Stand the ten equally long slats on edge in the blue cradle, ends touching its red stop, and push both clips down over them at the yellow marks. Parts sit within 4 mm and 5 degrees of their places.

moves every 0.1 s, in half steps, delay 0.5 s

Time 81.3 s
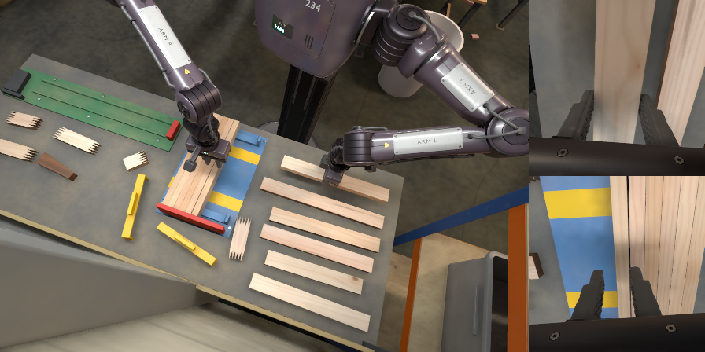C567 R480702344506600498404507528026e439601401 L569716343502600506466507406045e635620330

R538496476496482470500 L412492492478546523500
R540496477496482470500 L413494494481546525500
R538496478498484470500 L413496494483546528500
R536494478500484469500 L411496496486548530500
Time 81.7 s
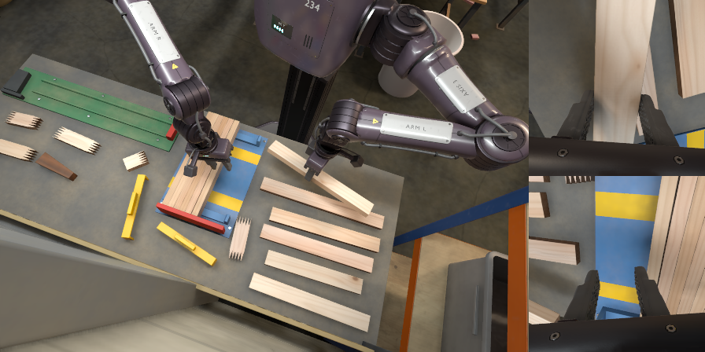C567 R487697338527596497405528515038e437602403 L552705340491599489439486422045e625618322

R536494478500484469500 L416494497486546530500
R533496481500486473500 L424492498490540529500
R528498486502488479500 L438494497493532524500
R525506495501492485500 L458496497496522517500
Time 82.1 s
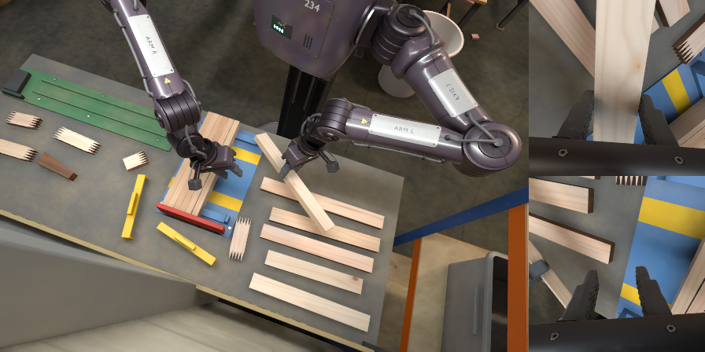C567 R495697333547588498412547504038e437607401 L535704338472594481422466448045e619619319

R522512499500496492500 L476496501498512511500
R519514504499498496500
R515510505 L497498503500500502500
R509506506500500500500 L500498502
